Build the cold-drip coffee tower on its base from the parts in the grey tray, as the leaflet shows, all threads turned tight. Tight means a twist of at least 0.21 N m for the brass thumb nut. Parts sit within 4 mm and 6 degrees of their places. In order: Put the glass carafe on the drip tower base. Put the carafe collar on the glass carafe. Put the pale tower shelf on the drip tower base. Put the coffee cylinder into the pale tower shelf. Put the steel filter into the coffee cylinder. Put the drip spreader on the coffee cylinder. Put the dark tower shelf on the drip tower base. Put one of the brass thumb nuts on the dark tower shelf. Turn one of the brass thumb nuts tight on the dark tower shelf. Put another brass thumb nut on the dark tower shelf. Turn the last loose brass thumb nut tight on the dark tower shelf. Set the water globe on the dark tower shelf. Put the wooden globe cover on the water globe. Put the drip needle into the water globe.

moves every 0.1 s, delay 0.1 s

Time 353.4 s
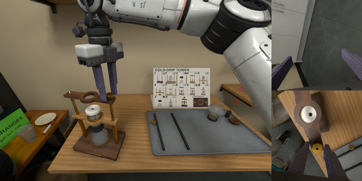C530 R477552329500600500559500581037e548499311 L549697143585551517459582460128e469592142 E476530

R500501500500446500500
R500500500500446500500
R500500500500446500500e499507504
R500500500500447500500
R500500500500446500500
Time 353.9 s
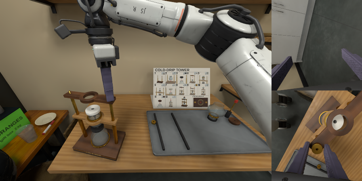C530 R477552329500600500453500588037e548504314 L549697143585551517459582460128e469592142 E476530

R500500500500446499500e498504502
R500500500500446499500e499498499
R499499500500446500500
R500500500500446500500e500499499
R500501500500446500500e501497498
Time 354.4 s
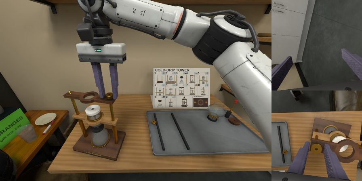C530 R477552329500600500400500506037e548506316 L549697143585551517459582460128e469593142 E476530

R500500500500446500500
R500500500500446500500
R500500500500446499500
R500500500500458499500
R500500500500480500500
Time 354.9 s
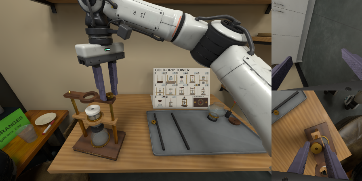C530 R477552329500600500435500424037e547508317 L549697142585551517459582459128e469592142 E476530

hold
hold
R500500500500500500463
hold
hold
hold
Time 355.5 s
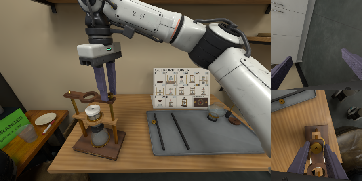C530 R477552329500600500459500409037e547509317 L549697143585551517459582460128e469592142 E476530

hold
hold
R500500499500512500500
R500500499500534500500e501492496
R500500499500549500500
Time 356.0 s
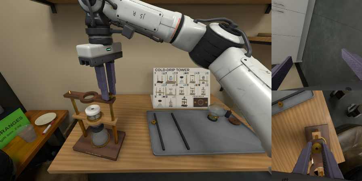C530 R477552329500600500446500416026e547509317 L549697142585551517459582459128e469592142 E476530

R500500499500554500500
R500500499500554500500
R499500499500554500500e501490495
R499500499500554500500
R499500499500554500500
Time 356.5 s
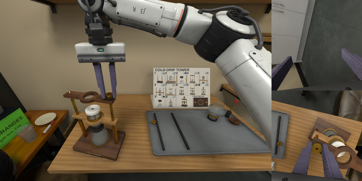C530 R477552329500600500400500501026e548504314 L549697142585551517459582459128e469592142 E476530

R500500499500554500500
R500500499500554500500e501490493
R499500499500554500500
R499500499500554500500
R499500499500554500500
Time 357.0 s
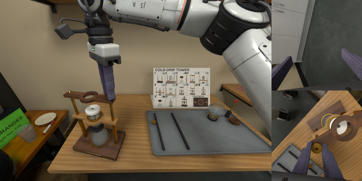C530 R477552329500600500449500586026e548499311 L549697143585551517459582460128e469592142 E476530

R499500499500554500500e500488491
R499499499500554500500
R499499499500554500500
R499499499500554500500
R499499499500554500500e499489490
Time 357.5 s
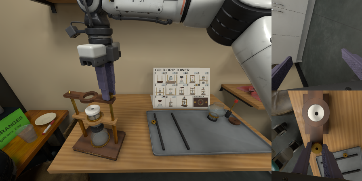C530 R477552329500600500547500588026e548494307 L549697142585551517459582459128e469592142 E476530

R499499499500554500500
R499499499500554500500
R499499499500554500500e496488487
R499499499500554500500
R499499499500554500500e497493492
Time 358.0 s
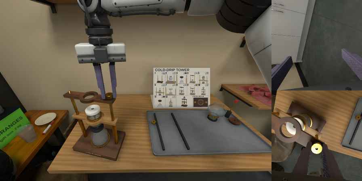C530 R477553329500600500599500516026e547488302 L549697142585551517459582459128e469592142 E476530

R499499499500554500500e499498498
R499499499500554500500e500499499
R500499499500554500500e500500500
R500499499500554500500
R500499499500554500500
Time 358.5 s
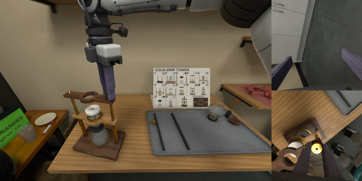C530 R477553329500600500565500424026e546486299 L549697142585551517459582459128e469592142 E476530

R499499499500541500500
R499499499500520500500
hold
hold
R500499499500499500511
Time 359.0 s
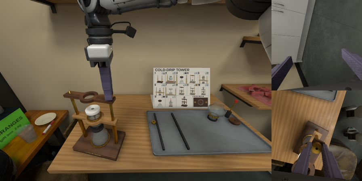C530 R477553329500600500512500401026e545484296 L549697142585551517459582459128e469592142 E476530

hold
hold
hold
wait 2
R500500501500496500500
R500500500500477500500
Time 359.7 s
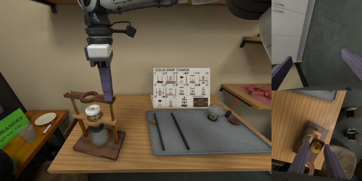C530 R477552329500600500513500401037e545484296 L549697142585551517459582460128e469592142 E476530

R500500500500457500500
R500501501500448499500
R500500501500446500500
R500500500500446500500
R501500500500446500500
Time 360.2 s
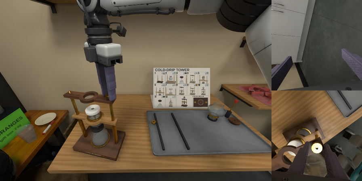C530 R477552329500600500577500436037e547488302 L549697142585550517459582460128e469592142 E476530

R500501500500446500500
R500500500500446500500
R500500500500446500500
R499500500500446500500e501508507
R500500500500447500500
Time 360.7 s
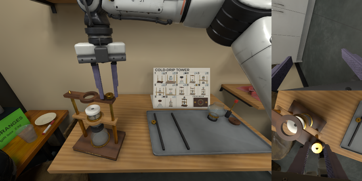C530 R477552329500600500595500532037e548495308 L549697143585551517459582460128e469592142 E476530

R500500499500446500500
R500501500500446500500
R500500500500446500500
R500500500500446500500e500508505
R500500500500446500500
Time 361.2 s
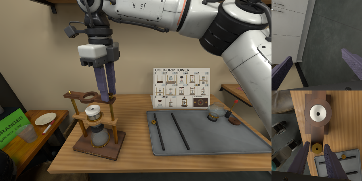C530 R477553329500600500532500595037e548500312 L549697143585551517459582459128e469593142 E476530

R500500500500446500500
R500500500499446500500
R500500500500446499500
R500500500500446500500e498506503
R500501499500446500500
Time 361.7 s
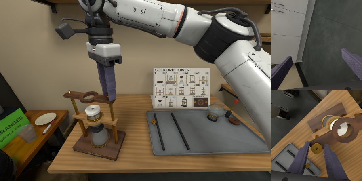C530 R477552329500600500429500570037e548505315 L549697142585551517459582459128e469592142 E476530

R500500500500446500500e500498499
R500500500500446500500
R499499500500446500500e499498499
R500500500500446499500e499498499
R500500500500446500500
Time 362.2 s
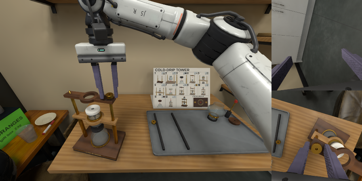C530 R477552329500600500403500475037e548506315 L549697142585551517459582460128e469592142 E476530

R500501500500446500500
R500500500500450500500
R500500500500469500500e499502500
R500500500500489500500
hold
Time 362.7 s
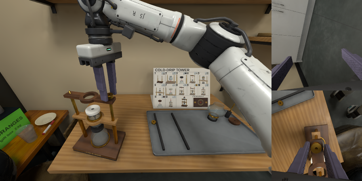C530 R477552329500600499455499411037e547509317 L549697143585551517459582459128e469593142 E476530

R500500500501500500463
hold
hold
hold
hold
hold
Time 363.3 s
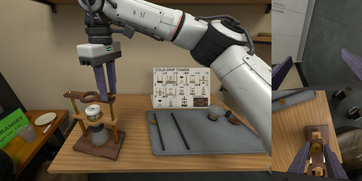C530 R477552329500600500458500409037e547508316 L549697142585551517459582460128e469592142 E476530

hold
hold
hold
hold
R500500499499504500500
R500500499499523500500
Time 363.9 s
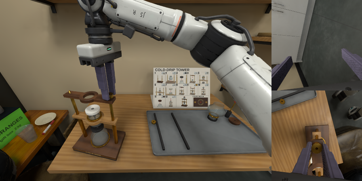C530 R477552329500600500458500409026e547508316 L549697142585551517459582459128e469592142 E476530

R500500499499543500500
R499500499500552500500
R499500499500554500500e502491495
R499500499500554500500
R500500499500554500500
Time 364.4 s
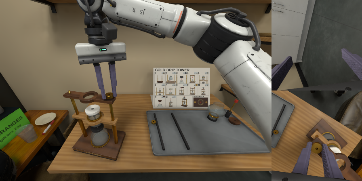C530 R477552329500600500404500471026e548505315 L549697142585551517459582459128e469592142 E476530

R500500499500554501500
R499500499500554501500e502489494
R499500499500554500500
R499500499500554500500
R499500499500554501500
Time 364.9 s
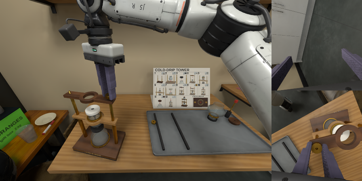C530 R477553329500600500425500566026e548500312 L549697142585551517459582459128e469592142 E476530

R499500499500554501500e501489492
R499499499500554500500
R499499499500554500500
R499499499500554500500
R499499499500554500500e499488490
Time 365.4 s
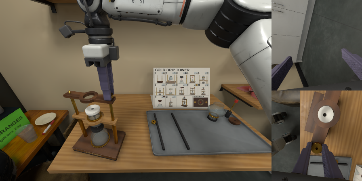C530 R477552329500600500518500598026e548495308 L549697142585551517459582459128e469592142 E476530

R499499499500554500500
R499499499501554500500
R499499499501554500500
R499499499500554500500e496488487
R499499499500554500500
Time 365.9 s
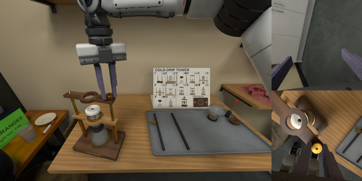C530 R477553329500600500593500536026e547490303 L549697142585551517459582459128e469592142 E476530

R499499499500554500500e497494493
R499499499500554500500e498497497
R499499499500554500500e499499498
R499499499500554500500e500501501
R500499499500554500500e500500500
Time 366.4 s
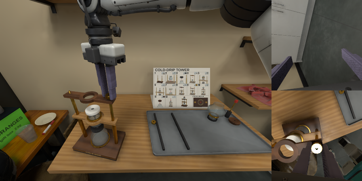C530 R477553329500600500579500439026e546486299 L549697143585551517459582459128e469592142 E476530

R500499499500554500500e500499499
R499499499500550500500
R499499499500531500500
R499499499500511500500
hold
